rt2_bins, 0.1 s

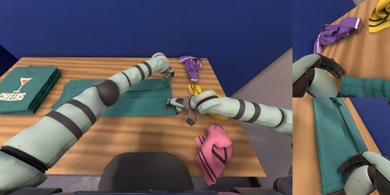R 393 -141 844, 0 0 -100, 71 71 0, 45, tips 12 10 104, 18 68 105, 3 69 105. L 613 -142 843, 0 0 -100, -71 71 0, 46, tips 12 -10 104, 18 -69 105, 3 -69 105. Base. Head 0 48. Camera 148 -2 1335, 55 0 -83, 0 -100 0

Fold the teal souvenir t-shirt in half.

0 128 128 125 128 128 128 111 128 128 128 128 128 128 128 128 128 128 128 125 128 128 128 111 128 128 128 128 128 128 128 128 128 128 128 128 128 128
